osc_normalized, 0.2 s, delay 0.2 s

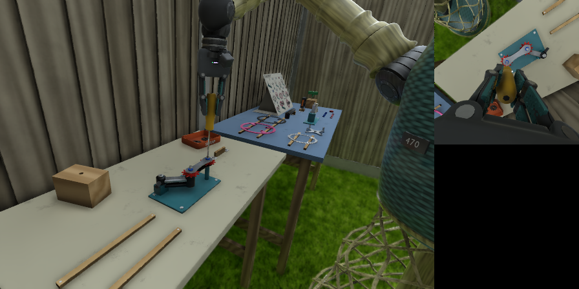R 618 -192 234, 1 1 -100, 99 16 1, 24. Camera 609 415 369, -2 -93 -38, -100 0 6

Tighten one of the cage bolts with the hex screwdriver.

[-0.009, 0.003, -0.006, 0.001, -0.004, -0.329, 1.00]
